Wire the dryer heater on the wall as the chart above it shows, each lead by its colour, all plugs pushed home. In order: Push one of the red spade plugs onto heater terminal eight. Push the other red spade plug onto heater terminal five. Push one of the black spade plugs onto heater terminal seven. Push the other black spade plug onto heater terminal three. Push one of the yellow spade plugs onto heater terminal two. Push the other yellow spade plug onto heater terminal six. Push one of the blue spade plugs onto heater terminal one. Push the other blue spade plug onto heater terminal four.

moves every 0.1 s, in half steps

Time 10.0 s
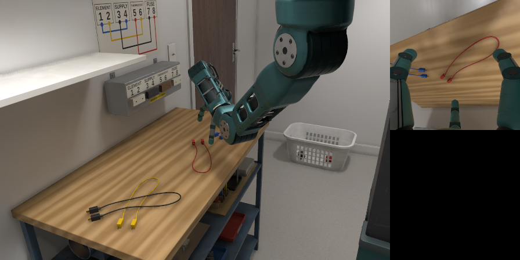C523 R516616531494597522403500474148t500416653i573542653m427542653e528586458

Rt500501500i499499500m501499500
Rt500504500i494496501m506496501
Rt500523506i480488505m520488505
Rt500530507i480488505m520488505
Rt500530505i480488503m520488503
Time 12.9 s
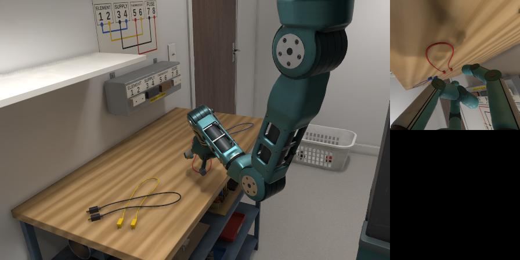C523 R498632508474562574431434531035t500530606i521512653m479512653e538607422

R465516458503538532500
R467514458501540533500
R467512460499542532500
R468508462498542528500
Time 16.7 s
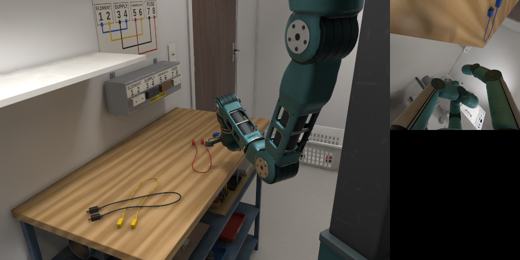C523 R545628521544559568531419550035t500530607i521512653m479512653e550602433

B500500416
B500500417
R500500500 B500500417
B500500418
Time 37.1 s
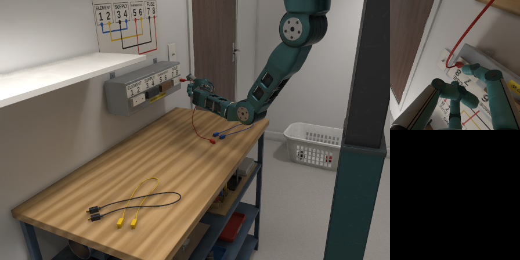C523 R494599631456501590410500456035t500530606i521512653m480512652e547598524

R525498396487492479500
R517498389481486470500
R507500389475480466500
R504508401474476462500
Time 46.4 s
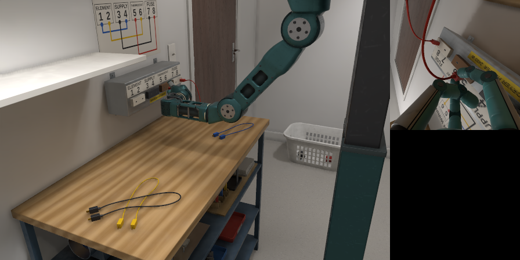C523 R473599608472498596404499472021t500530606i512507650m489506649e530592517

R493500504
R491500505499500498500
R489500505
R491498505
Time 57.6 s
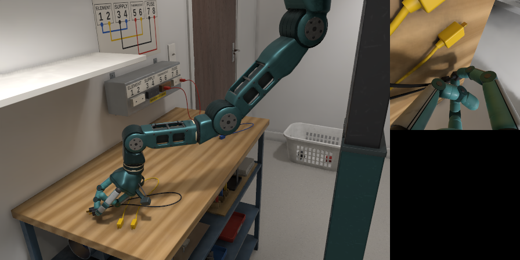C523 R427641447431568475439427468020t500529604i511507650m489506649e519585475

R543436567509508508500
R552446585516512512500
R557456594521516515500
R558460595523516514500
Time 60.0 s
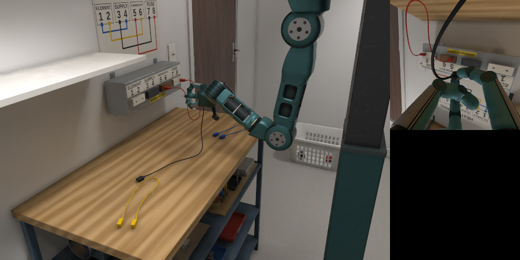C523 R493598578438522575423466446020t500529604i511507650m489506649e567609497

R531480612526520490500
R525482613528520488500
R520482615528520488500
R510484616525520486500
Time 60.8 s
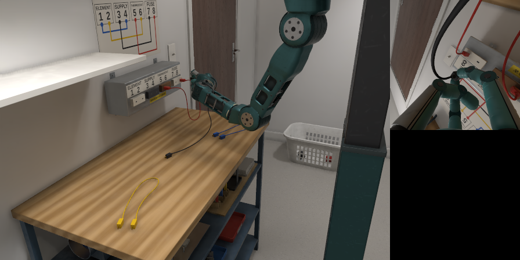C523 R496592626463501593407499463020t500529604i511507650m489506649e548600520

R438528537502502499500
R451532523
R465526515
R478514509
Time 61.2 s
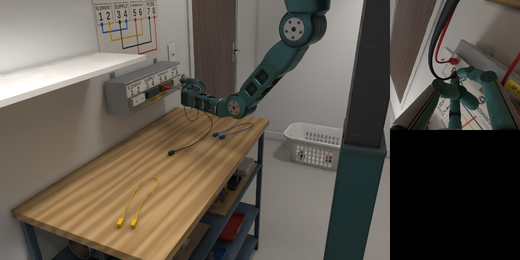C523 R486598632464500593407500464020t500529604i511507650m489506649e538592528

R491506505
R498502501498500499500
hold
hold
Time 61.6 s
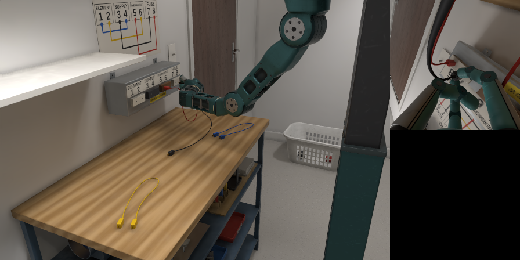C523 R484599633464501593407500464020t500529604i511507650m489506649e537591528

hold
hold
hold
hold
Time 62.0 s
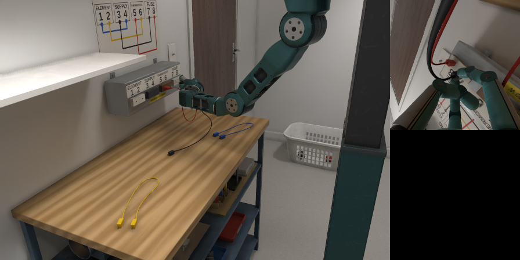C523 R484599633464501593407500464020t500529604i511507650m489506649e537591528

R495500504501500502500
R489500505499498504500
R487500506
R491500505
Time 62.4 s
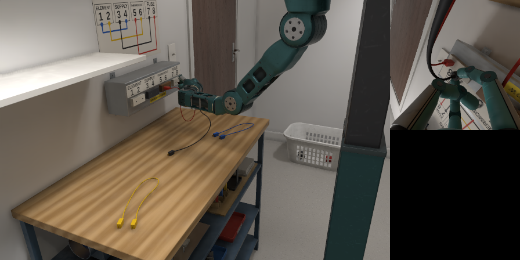C523 R482599634463500593407498463020t500529604i511507650m489506649e536589529

R491500505
R491498505
R489500505
R487502506
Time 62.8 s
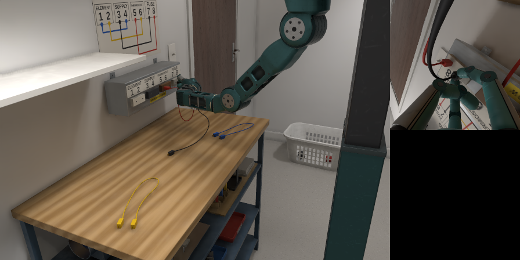C523 R481599635463500593407498463020t500529604i512507650m489506649e534587531

hold
R490502503
R491502505
hold
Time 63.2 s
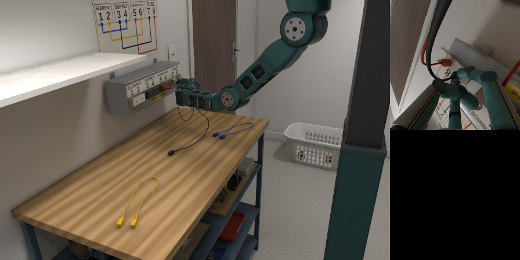C523 R480599635463500593407498463020t500529604i511507649m489506648e533586531

hold
hold
hold
hold
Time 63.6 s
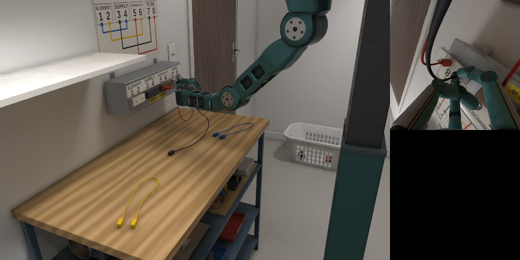C523 R480599635463500593407498463020t500529604i511507649m489506648e533586532

R491502505499498498500
R488502508499496496500
R484502511499494496500
R481502512
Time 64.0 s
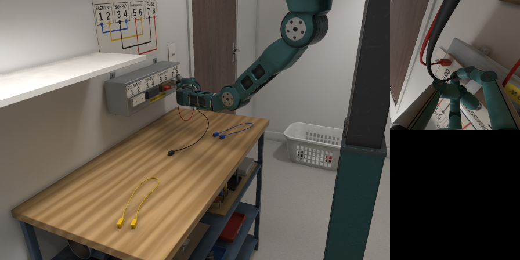C523 R480599635461501592408499461020t500529604i511506649m489507648e533586532

R477502513
Rt500500501
R488502508
R494502502499498498500t500500502
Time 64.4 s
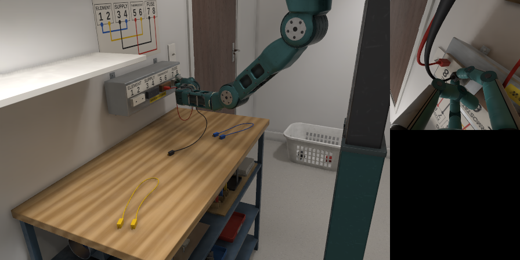C523 R479599636461501592408499461020t500529605i511506648m488507648e532585533

R498502501
hold
hold
hold
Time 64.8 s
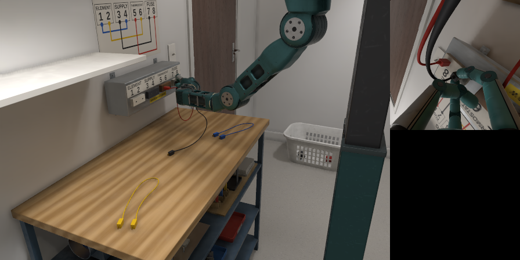C523 R479599636461501592408500461020t500529606i511506649m488507648e533586532

hold
hold
Rt500500499i508505499m492505499
hold
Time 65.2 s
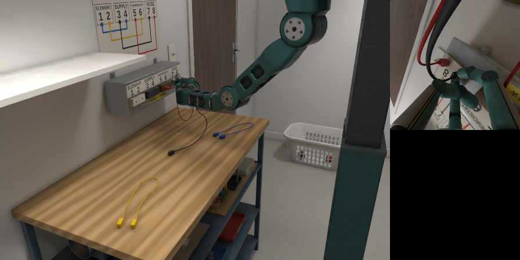C523 R479599636461501592408500461023t500529605i513508648m486508647e533586532

Ri508505498m492505498
Rt500500501i510506499m491505499
Ri505503503m495503503
Ri501500504m500500504
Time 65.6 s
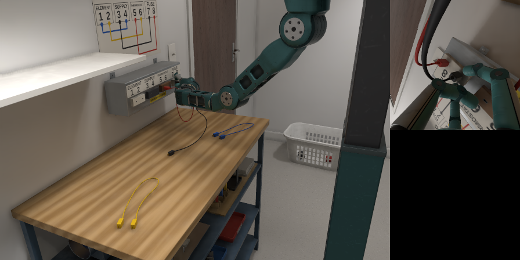C523 R478599636460502592408500460037t500529606i522513647m478513647e533586532

Ri497498503m504498503
Ri498499503m502499503
hold
Rm500500502
hold
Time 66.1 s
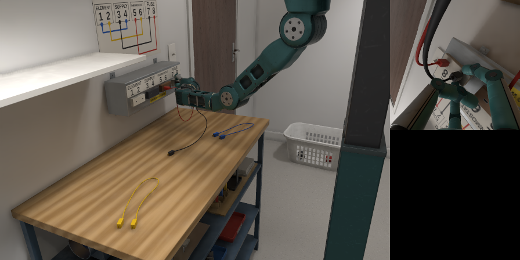C523 R479599636461502592408500461035t500529606i521512652m479512652e533586532

hold
hold
hold
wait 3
R509500495
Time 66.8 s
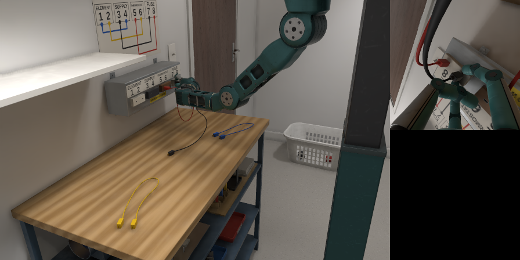C523 R479599636461502592408500461035t500529606i521512652m480512652e533586532

R521500485
R530500468
R535496450
R538498439i499500500
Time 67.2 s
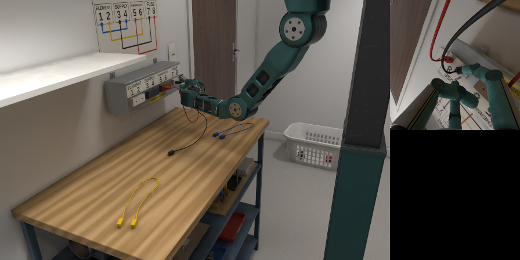C523 R485599628461502592408500461035t500529606i521512652m480512653e540594525

R542500437498500501500
R567504445486502502500
R595506453471502502500
R598504452460496499500
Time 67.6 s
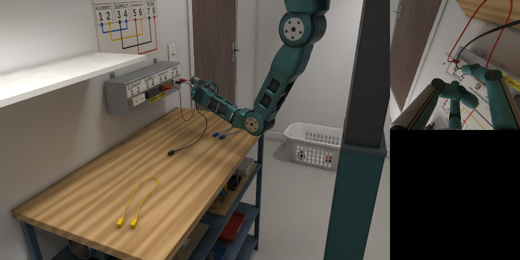C523 R501600616461516591408493461034t500529606i520512652m480512653e553604514

R583504442453486497500
R550506429455476495500
R519510417456470492500
R495520412457466488500
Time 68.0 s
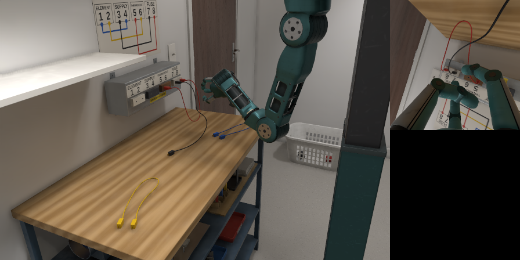C523 R510603599447546572416482449034t500529606i520512652m480512653e563608507

R479530410458466485500
R469538411459466487500
R462540409457466490500
R456538407458464494500
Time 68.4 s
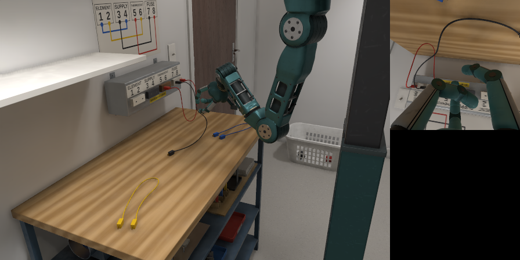C523 R503611578438568539429472436034t500529606i520512652m480512653e563608506

R451536406460462497500
R447534414458462500500
R444534423456464501500
R439538437455466497500
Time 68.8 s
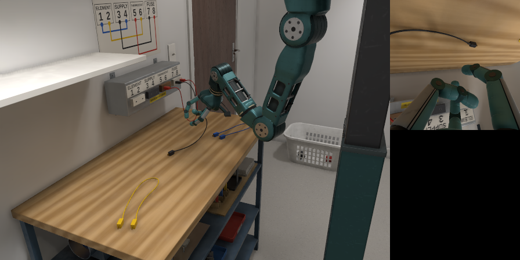C523 R492619558433574500447451431034t500529606i520512652m480512653e560607508

R438542452456466492500
R437542464455468488500
R440538474454472487500
R448536480457474483500
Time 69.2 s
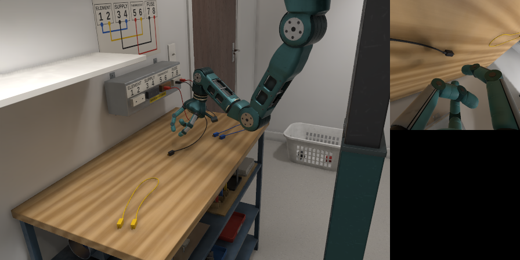C523 R480627550442573465456435438034t500529606i520512652m480512653e550601518

R459534481462478484500
R475532487474486489500
R488530493486492494500
R497518497
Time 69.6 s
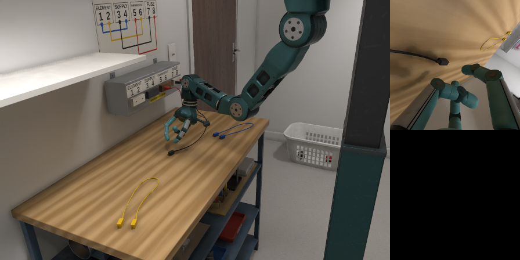C523 R475635547454568442458426447034t500529606i520512652m480512653e541595526

R499506498
hold
hold
R497516503502504499500
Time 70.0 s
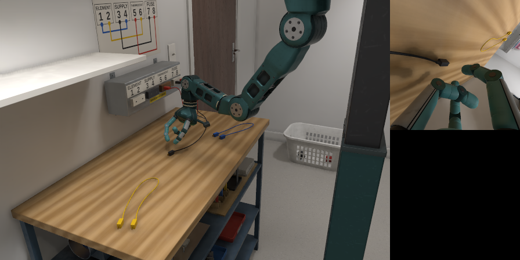C523 R474635547454568443458427447034t500529606i520512652m480512653e541595526

R495532506504506499500
R497546505503506497500
R499550504503506497500
R501542502502504499500
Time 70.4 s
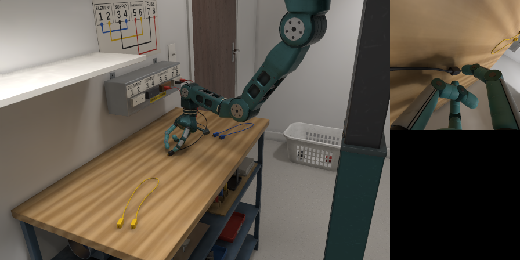C523 R474645548453570447454429447034t500529606i520512652m480512653e541595525

R501526502
R501512502
hold
hold
hold
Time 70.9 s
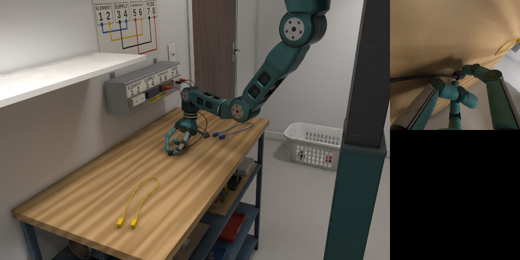C523 R474648548452570447454428447034t500529606i520512652m480512653e542595524

Ri491495500m509495500
Ri483490491m517490491
Ri483490490m517490490
Ri483490489m517490489
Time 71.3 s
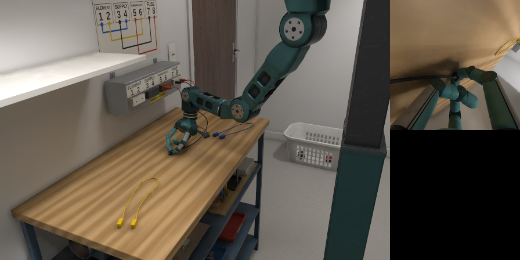C523 R474648548452570447454428447021t500529606i512507649m488507649e542595524

Ri484491489m516491489
Ri484491489
Rm516491489
Rt500500499
hold
Rt500500501
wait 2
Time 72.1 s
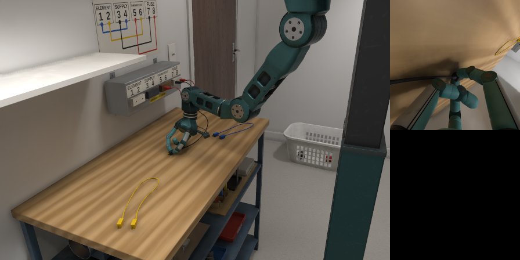C523 R474648548452570447454428447020t500529607i511507649m489507649e542595524

R500488500
R497474503
R486464515505506496500
R474462526510512491500
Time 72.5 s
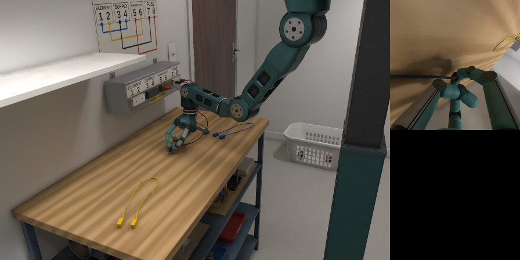C523 R473643549452571449452430447020t500529607i511507649m489507649e540594525

R477474534518520484500
R487490535529528477500
R496496535535534477500
R501494533538534480500
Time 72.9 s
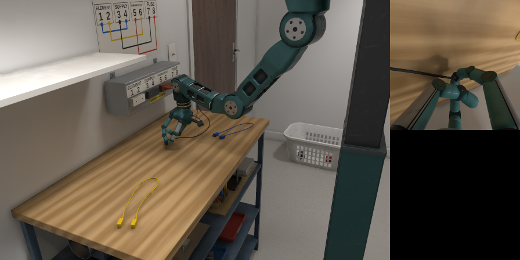C523 R469640558455585473433448447020t500529607i511507649m489507649e535592524

R505492532540532482500
R506490534544530485500
R506486536545528489500
R506480534546528493500
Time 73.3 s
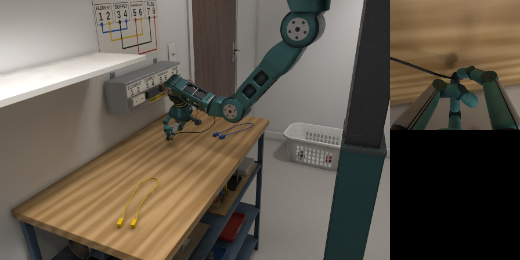C523 R471638566464592511417473452020t500529607i511507649m489507649e533593518

R505476532549526496500
R505472532549522498500
R505466530551520502500
R502462527553518503500
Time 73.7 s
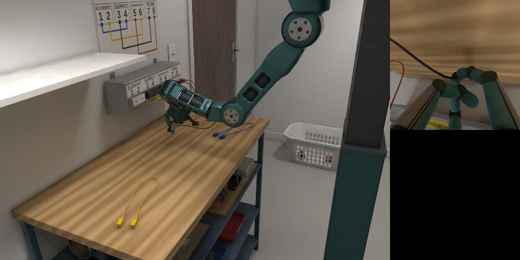C523 R472631575470582550409490461020t500529607i511507649m489507649e532595512

R501458523554514507500
R499456519553512509500
R496452516552508512500
R495448512552506514500
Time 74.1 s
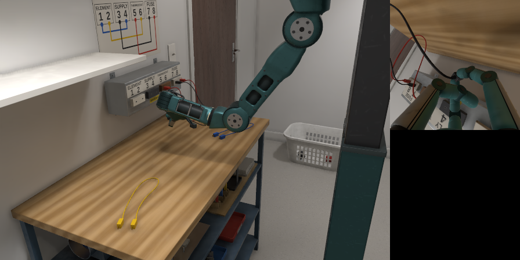C523 R472620580472554579406499467020t500529607i511507649m489507649e534597507

R494446508553502516500
R489444503553500516500
R485442498551498518500
R478440496549494517500
